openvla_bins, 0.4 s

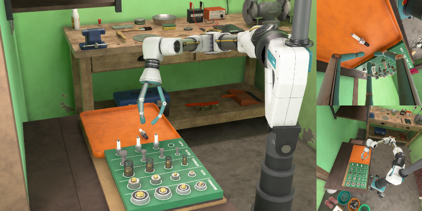R -45 60 1632, -10 99 -10, 61 -2 -79, 35, tips 0 -24 199, 21 12 199, -20 12 199. Base. Camera 825, -1 -91 -41

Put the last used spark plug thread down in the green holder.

124 128 139 154 75 126 51 128 128 128 128 128 128 128 128 128 128 128 128
